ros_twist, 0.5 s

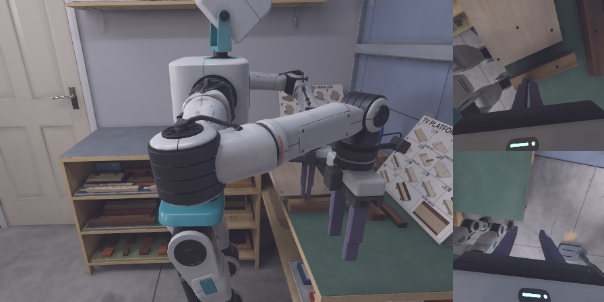R 299 -420 173, 0 1 -100, 2 -100 -1, 60. L 344 -43 64, 0 0 -100, 97 -23 0, 6. Base. Camera 71 -866 542, 1 93 -36, 100 -2 -2

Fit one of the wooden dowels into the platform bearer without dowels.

right_twist: {linear: {x: 0.000, y: 0.000, z: 0.000}, angular: {x: 0.00, y: 0.00, z: 0.00}}
right_gripper: {position: 0.060}
left_twist: {linear: {x: 0.000, y: 0.000, z: -0.021}, angular: {x: 0.00, y: 0.00, z: 0.00}}
left_gripper: {position: 0.000}
cmd_vel: {linear: {x: 0.000, y: 0.000}, angular: {z: 0.000}}
